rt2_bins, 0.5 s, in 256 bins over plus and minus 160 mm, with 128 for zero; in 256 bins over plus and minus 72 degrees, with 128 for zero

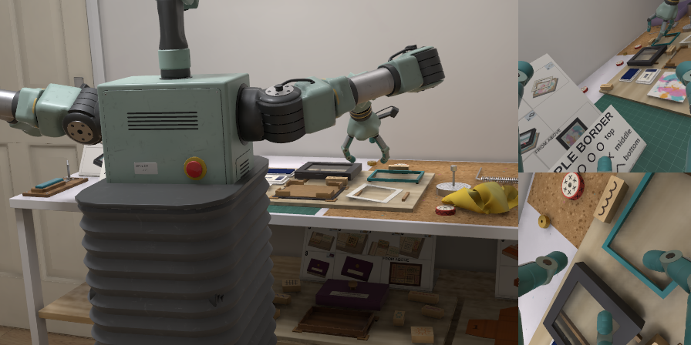R 637 -326 891, 58 -7 -81, -81 10 -58, 83, tips 0 -49 146, 44 25 146, -43 25 146. L 434 316 1029, 65 -75 -10, -74 -66 11, 142, tips 0 82 147, 71 -41 147, -71 -41 147. Base. Camera -1410 -550 1313, 94 25 -22, 25 -97 -5

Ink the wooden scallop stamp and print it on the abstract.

0 168 82 130 129 133 127 106 128 128 128 128 128 128 128 128 128 128 128 128 128 128 128 0 128 128 128 128 128 128 128 128 128 128 128 128
